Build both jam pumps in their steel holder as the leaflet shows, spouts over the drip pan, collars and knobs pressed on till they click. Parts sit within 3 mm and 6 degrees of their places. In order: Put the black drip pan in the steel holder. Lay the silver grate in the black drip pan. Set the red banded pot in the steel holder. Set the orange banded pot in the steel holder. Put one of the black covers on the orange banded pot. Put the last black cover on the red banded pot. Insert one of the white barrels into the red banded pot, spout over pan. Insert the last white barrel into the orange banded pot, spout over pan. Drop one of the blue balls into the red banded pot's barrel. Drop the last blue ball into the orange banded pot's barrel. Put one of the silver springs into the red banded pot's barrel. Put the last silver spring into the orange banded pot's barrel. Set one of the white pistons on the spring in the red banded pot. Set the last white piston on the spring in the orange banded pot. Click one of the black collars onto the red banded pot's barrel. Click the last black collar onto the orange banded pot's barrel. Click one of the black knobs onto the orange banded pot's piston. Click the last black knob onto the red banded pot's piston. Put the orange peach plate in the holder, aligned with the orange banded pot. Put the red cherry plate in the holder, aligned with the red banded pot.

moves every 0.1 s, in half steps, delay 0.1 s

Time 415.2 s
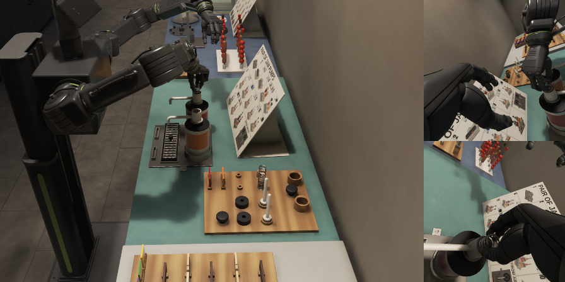C536 R482685592502600499550500587017t512521605i519551606m505552605r492536547l482535543e463619500 L494654628500592461449534579054t513494605i520427605m506427605r492466555l482467550e418653678

hold
Rt501508498i499495498m500497499
Rt501500500i500499500m500499500
Rt500499500i500501500m500501500
R497500497t500499500i500502500m500502500
Rt500499500i500502500m500503500
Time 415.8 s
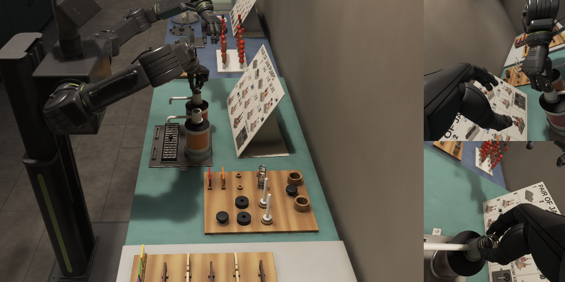C536 R482685592502600500550500587021t513519605i520553606m505553606r492536547l482535543e463619500 L494654628500592461449534579054t513494605i520427605m506427605r492466555l482467550e418653678

Rt500498500i500503500m500503500
Rt500493500i500510500m500509500r500498502l500498502
Rt500491500i500513500m500512500r500498503l500499502
Rt500495500r500499506l500498505
Rr500499505l500500503
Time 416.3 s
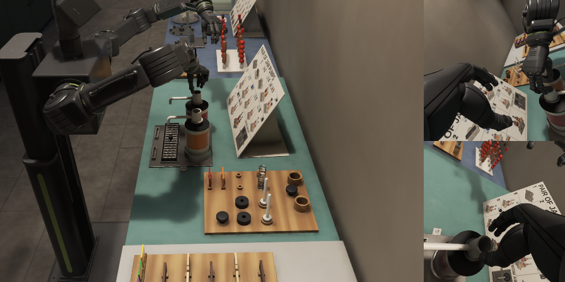C536 R482685592502600500550500587041t513511605i520566606m505565606r492534551l482534546e463619500 L494654628500592461449534579054t513494605i520427605m506427605r492466555l482467550e418653678

Rl500500502
Rr500500502l501500501
Ri500499500r500500502l501499502
hold
R502492491
R510482479500502500500l500500501
R526484457500508500500
